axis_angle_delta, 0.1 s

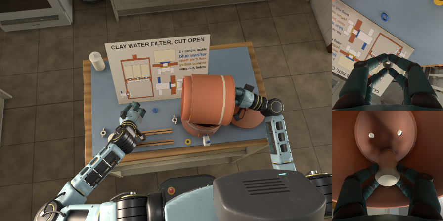R 461 -76 1097, 36 91 21, -59 5 80, 34, tips 19 -25 131, 19 25 130, -19 24 130, -19 -24 131. L 469 244 973, 76 -14 -64, -23 86 -46, 0, tips 18 7 129, 19 -7 130, -19 -6 131, -19 8 130. Base. Camera 116 150 1941, 32 -3 -95, -11 -99 0

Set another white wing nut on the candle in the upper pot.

right position: 0.0 0.1 0.0; rotation: 0.94 0.09 -0.33 0.1; gripper: 1.9; thumb: -0.1 1.6 -0.5; index: 0.4 -2.5 -1.0; middle: 0.4 -2.4 -0.9; ring: 0.4 2.6 -1.0
left position: 0.5 -1.1 4.4; rotation: -0.60 -0.78 -0.17 26.6; thumb: 0.0 -1.7 -1.0; index: 0.0 2.8 -1.8; middle: 0.0 2.9 -1.9; ring: 0.0 -2.9 -1.9
base: 0.0 0.0 0.0
